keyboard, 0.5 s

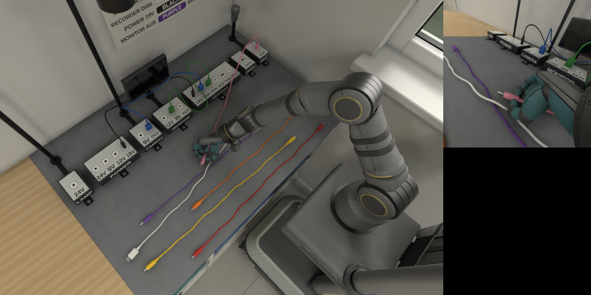R -22 855 375, -19 85 -50, -93 0 37, 2, tips 15 27 90, 16 47 91, 5 36 59. Base. Camera 1655, 4 90 44, 100 -5 0

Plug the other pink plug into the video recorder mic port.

> r57 x2 middle 0 1 -2
